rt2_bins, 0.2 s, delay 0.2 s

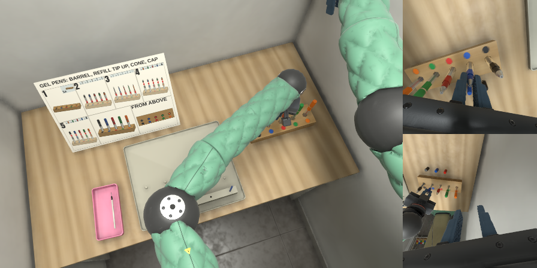R 993 -385 414, -30 -8 -95, 28 -96 0, 30. L 849 -186 122, 0 0 -100, 59 81 0, 13. Base. Camera 534 220 1068, 34 -14 -93, -38 -92 0

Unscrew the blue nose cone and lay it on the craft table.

0 128 128 128 128 128 128 186 128 128 128 128 127 130 255 128 128 128
